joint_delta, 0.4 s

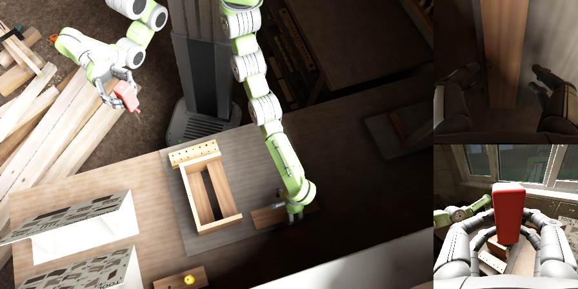R joints 21 -29 82 97 117 -115 98, 445 -74 1321, 48 86 -16, 87 -49 0, 35, tips 18 -22 144, 18 29 147, -18 29 147, -18 -22 144. L joints 33 35 28 32 38 -115 36, 557 511 884, 0 0 -100, -85 -52 0, 90, tips 18 53 146, 18 -53 146, -18 -53 147, -18 53 146. Torso joints 749. Base. Camera 888 334 2208, -37 -11 -92, -24 97 -2

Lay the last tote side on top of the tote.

R500500500500500500500485t500537479i501445467m501446468r501549465 L497528457485477544479501t500500500i500500500m500500500r500500500 B500500500
